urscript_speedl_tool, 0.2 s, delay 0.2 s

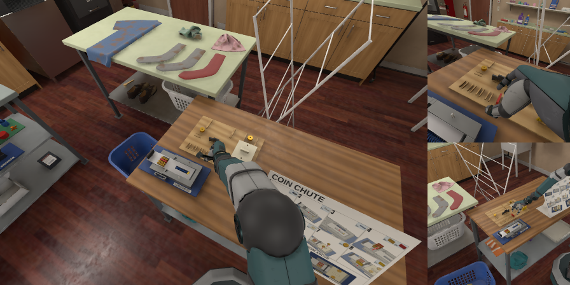R -23 735 454, -47 85 22, 41 0 91, 30, tips 16 16 124, 15 78 125, 6 44 74. Base. Head 85 55. Camera 826, 0 82 57, 100 0 0

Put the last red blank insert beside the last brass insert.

speedl(in_tool([-0.059, 0.091, 0.054, -0.06, 0.03, 0.12]), a=5)
rq_move(175)
set_thumb([0.000, 0.000, 0.000])
set_index([0.000, 0.000, 0.000])
set_middle([0.000, 0.000, 0.000])
set_base([0.000, 0.000, 0.00])
set_head([0.00, 0.00])
